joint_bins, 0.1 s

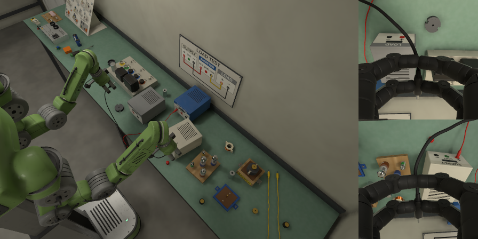R joints 10 -25 91 62 70 -154 -32, 495 -256 287, 23 4 -97, 0 100 4, 0, tips 19 -5 129, 18 4 129, -18 10 129, -18 -10 129. L joints 8 -24 89 64 66 -155 -32, 495 255 289, 23 4 -97, -1 100 4, 0, tips 18 5 129, 18 -5 130, -18 -10 129, -18 10 129. Torso joints 826. Base. Camera 210 -628 1245, 38 41 -83, 74 -67 0

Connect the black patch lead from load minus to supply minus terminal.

128 127 128 128 128 128 128 1 128 128 128 128 128 128 128 128 128 128 128 128 128 128 128 128 128 128 128 1 128 128 128 128 128 128 128 128 128 128 128 128 128 127 126 128
